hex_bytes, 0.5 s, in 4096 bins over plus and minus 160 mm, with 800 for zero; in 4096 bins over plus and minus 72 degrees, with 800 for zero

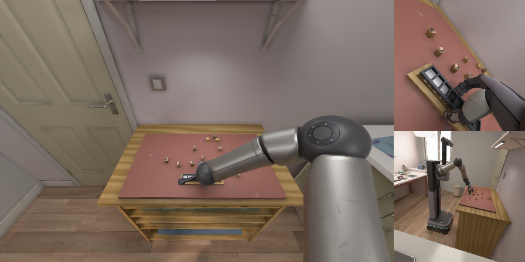R 21 551 338, 0 100 0, 1 0 100, 40, tips 12 13 104, 20 66 106, 5 66 105, -9 35 48. Base. Head 0 40. Camera 1442, 0 64 76, 100 0 0

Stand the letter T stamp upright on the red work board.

7FE7FA4F28008008005928007F08008018148008008148008067F883F800800800800800
